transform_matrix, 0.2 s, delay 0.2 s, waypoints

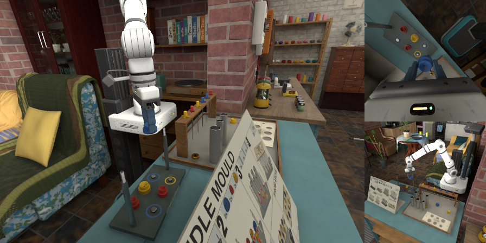R 376 -436 201, 1 1 -100, -76 65 0, 40. Base. Camera 667 -841 416, -38 84 -39, 92 40 -5
matrix: -0.651 -0.759 0.008 0.376 -0.759 0.651 0.010 -0.436 -0.012 0.000 -1.000 0.201; gripper: 0.040
base: 0.000 0.000 0.000

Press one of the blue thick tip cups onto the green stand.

matrix: -0.649 -0.761 0.007 0.374 -0.761 0.649 0.003 -0.444 -0.007 -0.003 -1.000 0.096; gripper: 0.030
